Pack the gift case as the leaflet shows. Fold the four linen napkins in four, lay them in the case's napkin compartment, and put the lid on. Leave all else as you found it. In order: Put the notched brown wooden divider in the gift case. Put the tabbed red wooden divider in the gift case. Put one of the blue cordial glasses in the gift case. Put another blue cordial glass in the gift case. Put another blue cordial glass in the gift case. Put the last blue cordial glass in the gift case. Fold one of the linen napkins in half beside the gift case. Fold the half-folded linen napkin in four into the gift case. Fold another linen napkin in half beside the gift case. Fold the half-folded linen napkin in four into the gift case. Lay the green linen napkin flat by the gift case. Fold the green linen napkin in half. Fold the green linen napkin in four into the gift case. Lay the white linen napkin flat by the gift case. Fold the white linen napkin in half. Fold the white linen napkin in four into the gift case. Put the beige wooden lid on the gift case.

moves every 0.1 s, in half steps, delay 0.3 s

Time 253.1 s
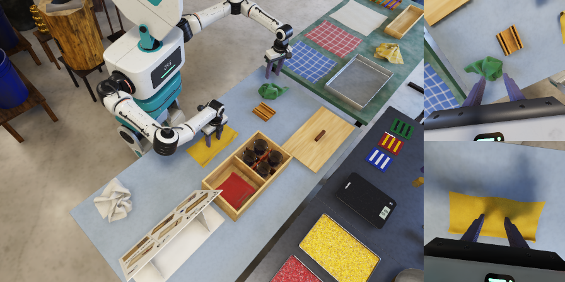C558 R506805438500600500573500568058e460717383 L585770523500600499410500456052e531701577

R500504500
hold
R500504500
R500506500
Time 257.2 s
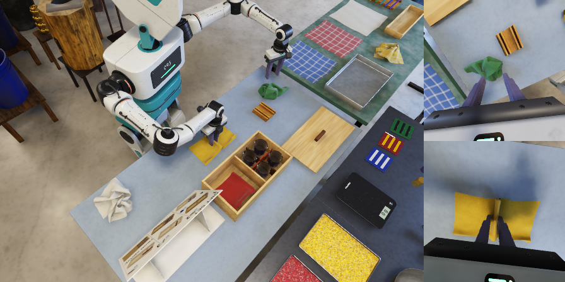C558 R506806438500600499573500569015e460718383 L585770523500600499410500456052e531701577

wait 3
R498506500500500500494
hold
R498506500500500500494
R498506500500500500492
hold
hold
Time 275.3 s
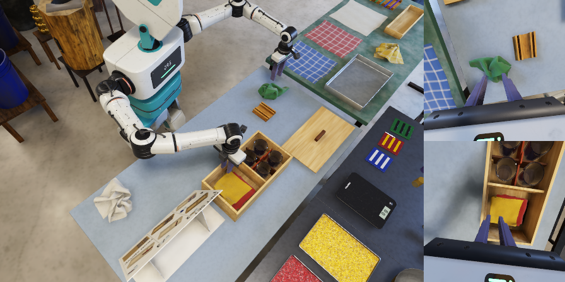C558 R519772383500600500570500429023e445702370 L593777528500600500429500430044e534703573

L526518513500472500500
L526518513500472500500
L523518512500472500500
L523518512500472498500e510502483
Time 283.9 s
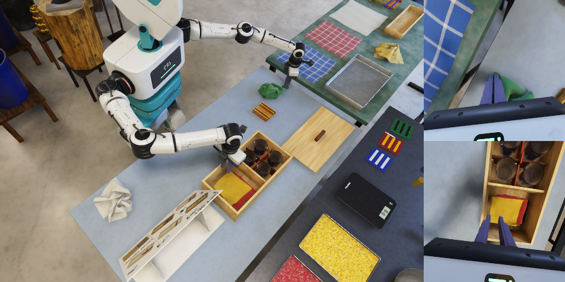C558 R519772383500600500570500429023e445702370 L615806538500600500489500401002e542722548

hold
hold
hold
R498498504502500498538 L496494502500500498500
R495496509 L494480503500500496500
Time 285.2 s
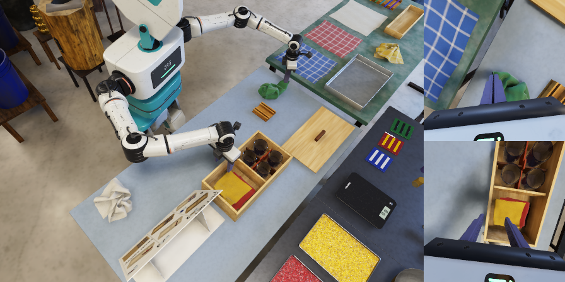C558 R515769388507600507571500430061e436702365 L611790537509600500489501401002e536710569

R488492517507498493500 L483436496497502486500
R488492517507500493500 L484434498497504486500
R488492519507500493500 L485434495496504484500
R490492517509500493500 L483434496496504484500
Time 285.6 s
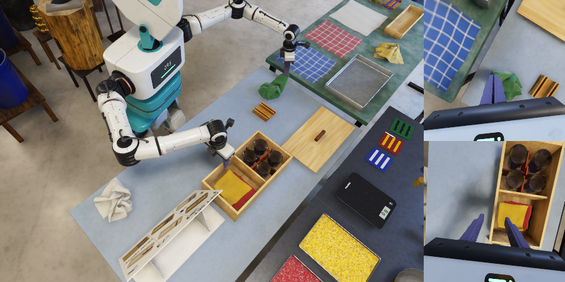C558 R511767392513598512572500430061e430703363 L607776537518598498489500401002e530705579

R492494517509498493500 L483436496498504484500
R494496517507498493500 L483436496498504484500
R494496519507500493500 L483434496496504484500
R494496519507500493500 L483434496496502484500
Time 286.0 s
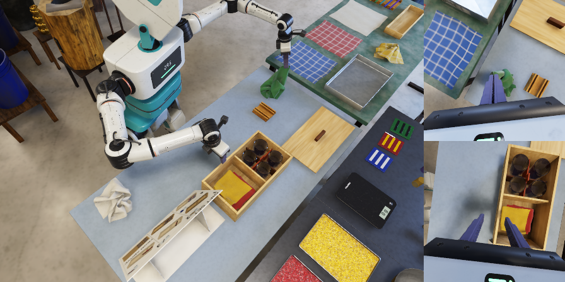C558 R509765396518597518571500430061e425704361 L604761536530595495485499401002e524705587

R496498517507500493500 L485434495496502484500
R498498516509500491500 L483434496498504484500
R498498516509500493500 L483434494498504484500
R500498516507500493500 L483434496496504484500
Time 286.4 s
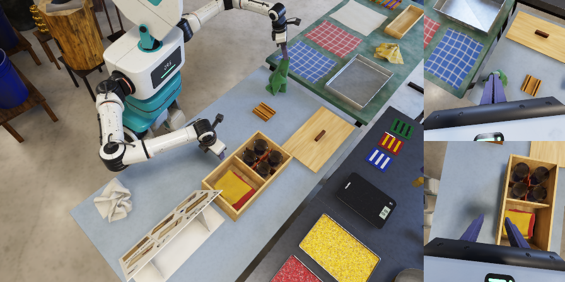C558 R507764400523595523572500431061e421705359 L600747535541591492483499401002e520705592

R502498516507500493500 L483434496496504484500
R500498516507500493500 L483434496496504484500
R500500516507500491500 L483434496496504484500
R502500516507500491500 L483432496496504484500
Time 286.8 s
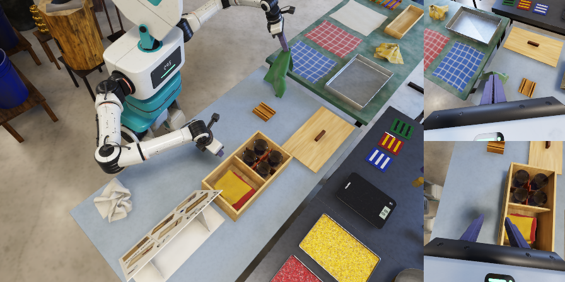C558 R507764403528591529572500430061e417707358 L596732534552585489480499402002e517706594

R502498516507500493500 L483436494498504484500
R500498518507500493500 L481444492498504484500
R500498518507500493500 L481454488497508486500
R500498516509500493500 L478462486497512490500
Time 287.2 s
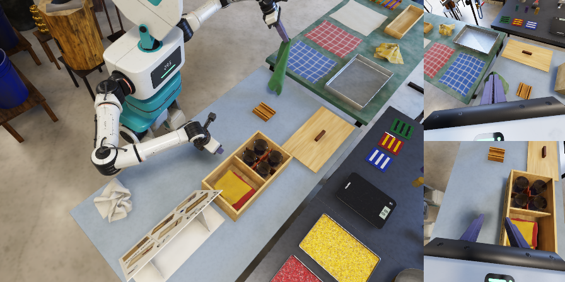C558 R507763407533588534572500430061e414709358 L593717533562577485477499403002e516705596

R500500516509500493500 L476470482499518494500
R499500514507500493500 L476480480500522498500
R501498508504500496500 L484490486
R500500504
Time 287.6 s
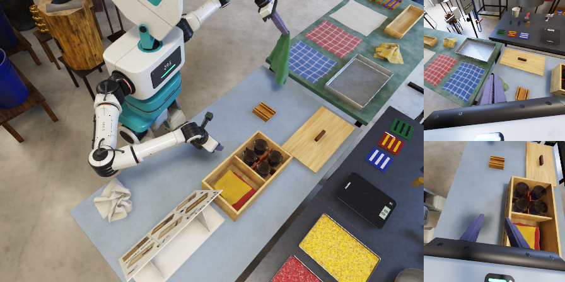C558 R507763411538584539572500430061e411711357 L588708530567571479470500404002e514706597

L500500498500502500500
hold
hold
R499498508504500496500 L489500489500510500500
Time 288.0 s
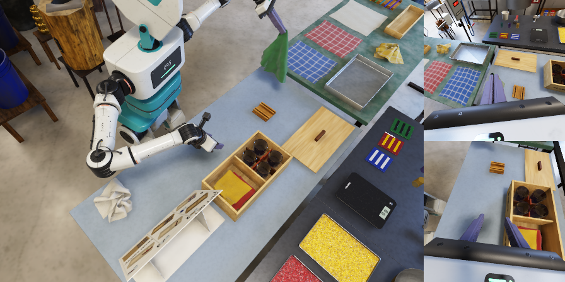C558 R507763412540582541572500430061e410712357 L585706528566571474463500407002e514706597

R499498514507500493500 L478498478500520502500
R500498516507500493500 L471494475500526500500
R502498516507500493500 L471494475500526500500
R500498516507500493500 L471496475500526500500
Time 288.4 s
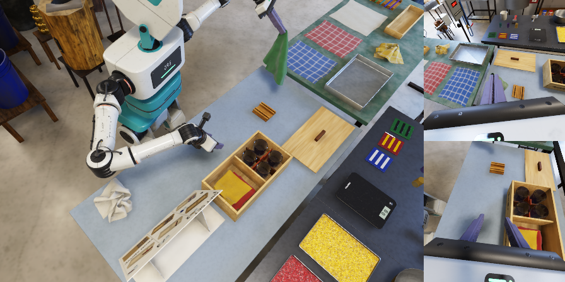C558 R507763413542580543572500430061e409713357 L584706526564571470458500409002e514706597

R500498516507500491500 L471496473500526500500
R500498516507500491500 L471496473500524500500
R500498516509500493500 L471496475500524502500
R500498516509500493500 L471496475500526502500
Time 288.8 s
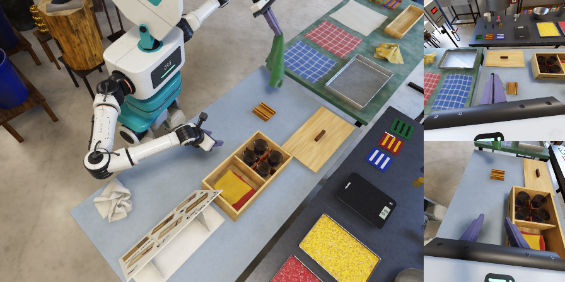C558 R507762417546576547572500430061e407714357 L577704520557571459441501419002e513707598

R500498516507500493500 L471496475500526500500
R500498516507500493500 L469496475498526500500
R500498516507500491500 L469496473498526500500
R500498516507500491500 L471498471500524500500
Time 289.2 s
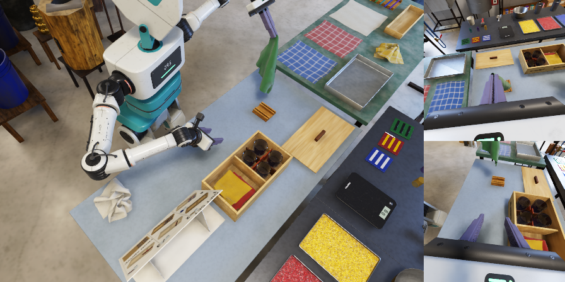C558 R507762420550570551572500430061e404716357 L571704515548571449427500432002e513707598

R499498514507500493500 L473500469500524500500
R500498516507500493500 L472500467500526500500
R500498516507500493500 L472498467500526500500
R500496516507500493500 L472500463500524500500
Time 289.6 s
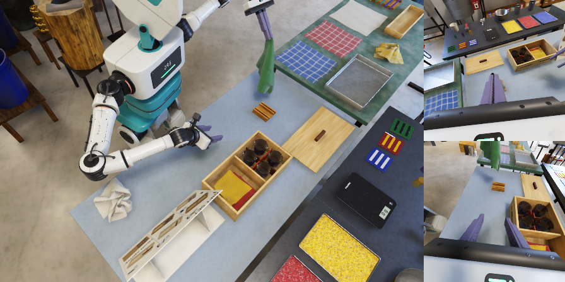C558 R507761424554564555572500430061e402718357 L564703509538571440415500447002e514706597

R499498514509500491500 L472502461500524500500
R500498516509500491500 L474502460500526500500
R500498516507500493500 L474500460498526500500
R500498516507500493500 L474502460498524500500e511484487
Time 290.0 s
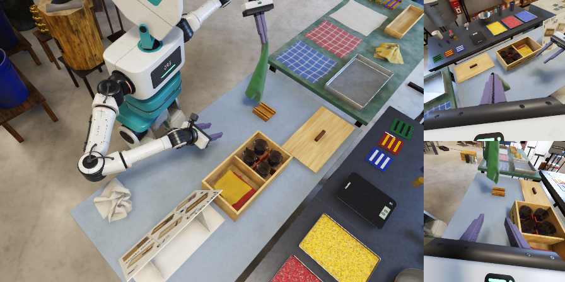C558 R507761427557558558572500430061e400720357 L559703501526571435407500464002e516704595

R500498516507500493500 L472502461500524500500
R500496516507500493500 L472500461500526500500
R499498514507500493500 L472502461500526500500
R499498514507500491500 L474500462500524500500
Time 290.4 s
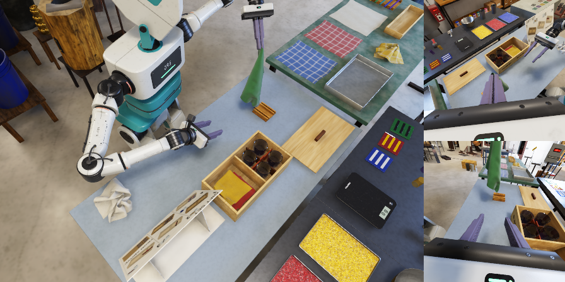C558 R507761431560551562571500430061e398722357 L553703492513571430402500482002e519701592

R499498514507500491500 L474502462500524500500
R500496516507500493500 L472502461500526500500
R500498516509500493500 L474502462498524500500
R499498514507498493500 L476500466498522500500
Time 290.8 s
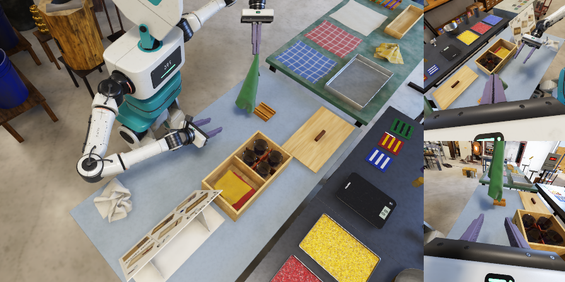C558 R507760434563544564571499430061e397725358 L547703484500571430400500501002e523698587

R497498512505500493500 L479500472500520500500
R499498510504500496500 L484500480500514500500e508484481
R499498506504500498500 L488502485500510500500e505488487
hold
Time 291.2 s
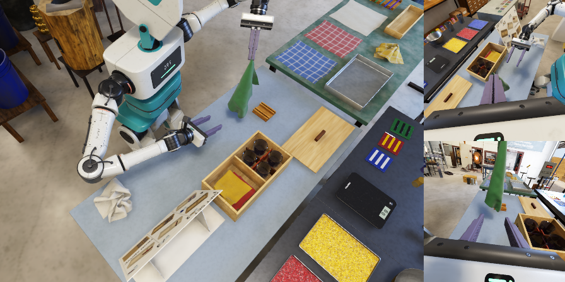C558 R507759437565537567572500430061e396727358 L541704476487571430402500519002e527696581

hold
hold
L500500500
hold
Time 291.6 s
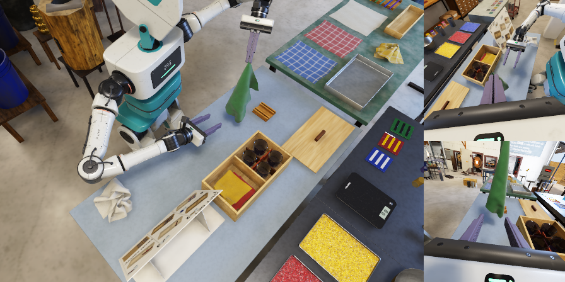C558 R506759438565534567572500430061e396728358 L539704473483571432403500525002e528695579

hold
hold
hold
hold
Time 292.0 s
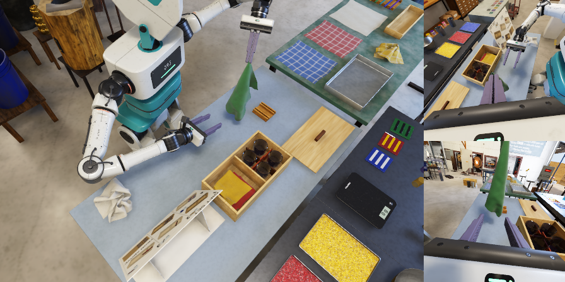C558 R506759438565534567572500430061e396728358 L539704473483571431403500525002e528695579

hold
hold
hold
hold
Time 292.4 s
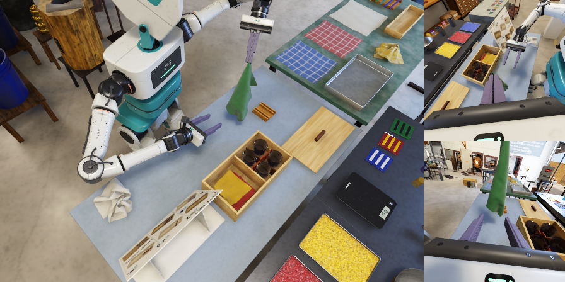C558 R507759438565534567572500430061e396728358 L539704473483571432403500525002e528695579

hold
hold
hold
hold
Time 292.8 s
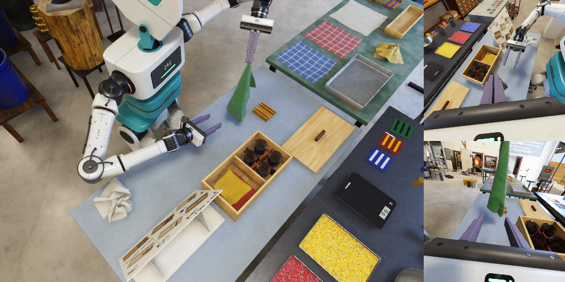C558 R507759438565534567572500430061e396728358 L539704473483571432403500525002e528695579

hold
hold
hold
hold
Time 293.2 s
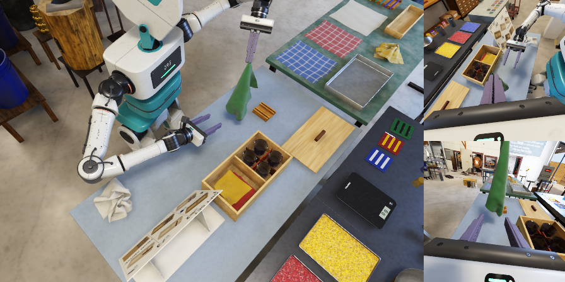C558 R507759438565534567572500430061e396728358 L539704473483571432403500525002e528695579

hold
hold
hold
hold
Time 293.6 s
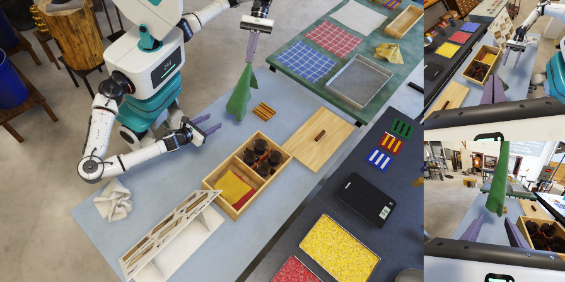C558 R507759438565534567572500430061e396728358 L539704473483571432403500525002e528695579

hold
hold
hold
hold
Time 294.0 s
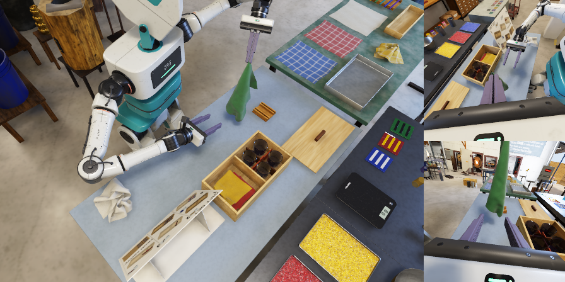C558 R507759438565534567572500430061e396728358 L539704473483571432403500525002e528695579

hold
hold
hold
hold
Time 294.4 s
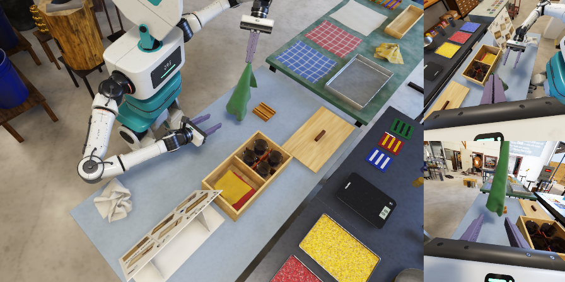C558 R507759438565534567572500430061e396728358 L539704473483571432403500525002e528695579

hold
L500500500502496504500
L500500500505492508500
L502500502505490512500
L502500502508486515500
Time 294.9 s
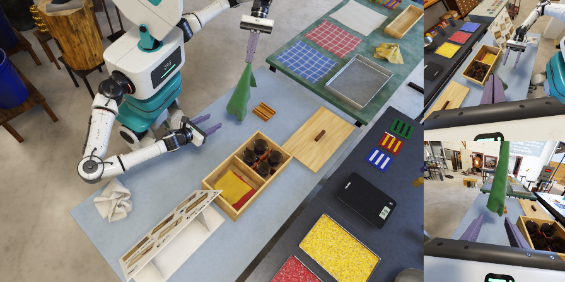C558 R507759438565534567572500430061e396728358 L539704473483571432403499523002e528695579

L502500502508482517500
L502500500508480517500
L502500502510480519500
L502500502510480519500
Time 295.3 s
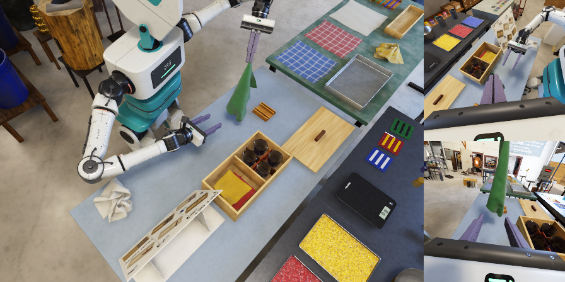C558 R507759438565534567572500430061e396728358 L540704473482573434402487513002e528694578

L502500500510480519500
L502500500508480519500
L502500502508480519500
L502500502510480519500
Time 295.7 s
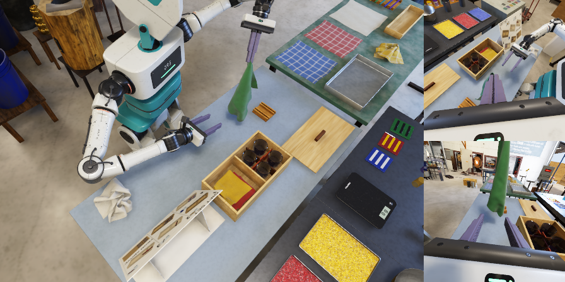C558 R507759438565534567572500430061e396728358 L540704473482575436404473496002e529692577

L502498502510480519500
L502498500510480519500
L500500502510480519500
L500500502508480519500e498488496
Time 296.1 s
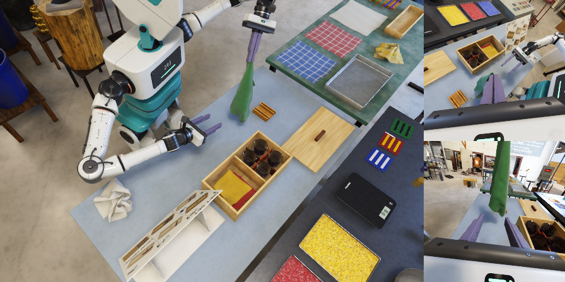C558 R507759438565534567572500430061e396728358 L541704474480576438411460479002e529691575

L502500500508480519500
L502500500510480517500
L502500500510480519500
L502500502508480519500
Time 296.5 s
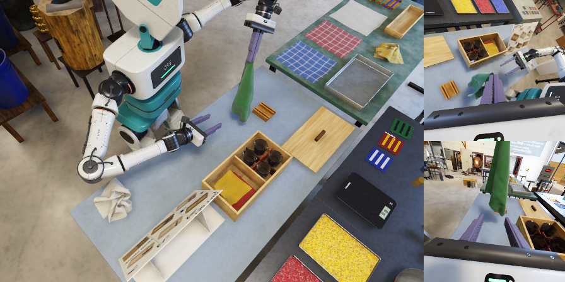C558 R506759438565534567572500430061e396728358 L541704474478577440422450463002e529689574

L502500502508480519500
L500500502510480519500
L500498500510482519500
L502498500510482519500
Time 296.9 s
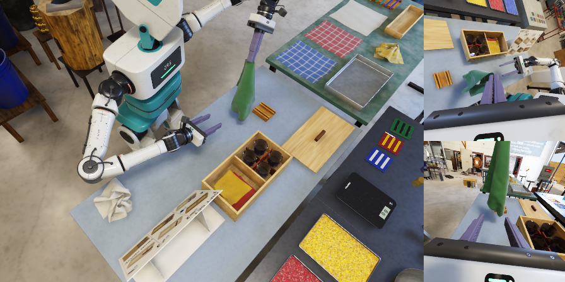C558 R507759438565534567572500430061e396728358 L541704474476578442436442449002e530687573

L502500502510480519500
L502500500510480517500
hold
L500500500502496502500
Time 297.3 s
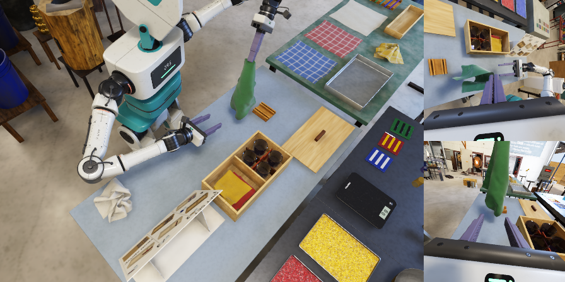C558 R507759438565534567572500430061e396728358 L542704474472579445454439436002e530686571

hold
hold
L502500500505492508500
L502500500510484515500e499488492
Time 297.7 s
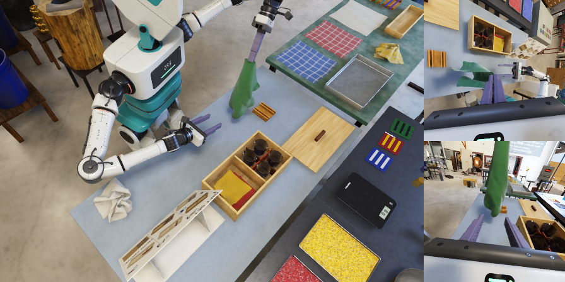C558 R506759438565534567572500430061e396728358 L542704474472579445460439432002e530686570

L502502500512482519500
L502502502514482519500
L504500502514480519500
L502500500512480517500
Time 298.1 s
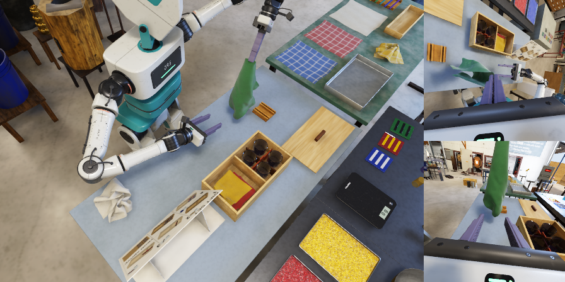C558 R506759438565534567572500430061e396728358 L542704474470580447472440425002e530684569

L502500500512480517500
L502500500512480517500
L502500500512480519500
L502500502514482519500
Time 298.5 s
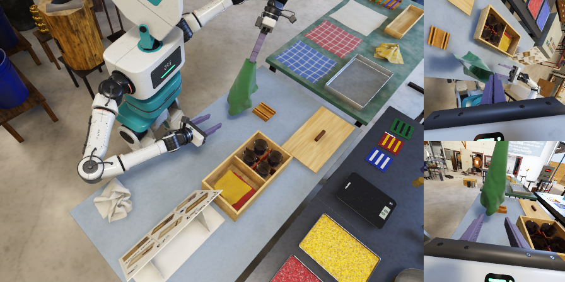C558 R506759438565534567572500430061e396728358 L543704475467580451492445417002e531682566

L502500502514482517500
L502500500512480517500e497488492
L502500500512480517500
L502500500512480517500
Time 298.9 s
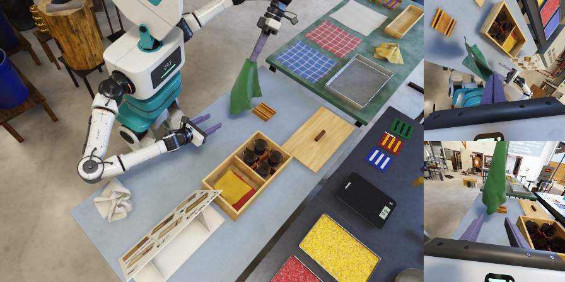C558 R507759438565534567572500430061e396728358 L543704475463580454511454412002e531681563

L502500500512480519500
L504500500512480519500
L502500500514482519500
L502500500514482517500
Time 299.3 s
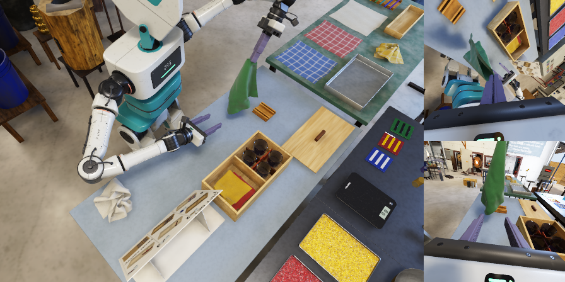C558 R506759438565534567572500430061e396728358 L544704475459579455530465411002e531680562

L502500500512480517500
L502500500512480519500
L502500502512480519500
L502500500512482517500
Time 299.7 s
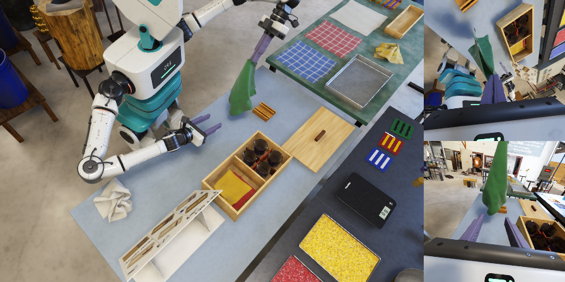C558 R507759438565534567572500430061e396728358 L544704475455578456547479414002e532679559

L502500500512484515500
L502500500509486513500
L502498500507488511500
L502498500505492508500
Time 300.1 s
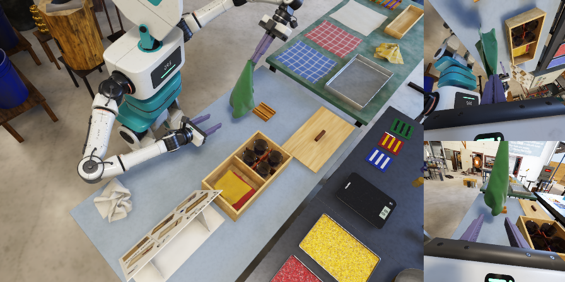C558 R506759438565534567572500430061e396728358 L545704475451575456560493420002e532679558

L500500500502496504500
hold
hold
hold
